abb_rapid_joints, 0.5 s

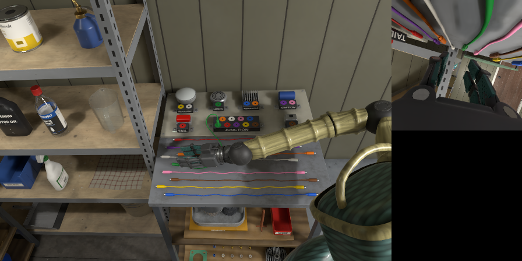R joints 91 23 76 112 12 23 80, 698 273 879, 39 87 -31, -91 41 -1, 45. Torso joints 509. Base. Camera -72 274 1845, 68 -5 -73, -17 -98 -9
MoveAbsJ [91.2,23.2,76.3,111.9,11.6,23.2,80.3], vmax, fine, tool0;
g_MoveTo 45.5;
Set_torso [509.5];
Set_base [0.0,0.0,0.0];

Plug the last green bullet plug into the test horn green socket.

MoveAbsJ [90.1,22.8,76.7,111.5,10.6,23.4,80.2], vmax, fine, tool0;
g_MoveTo 21.5;
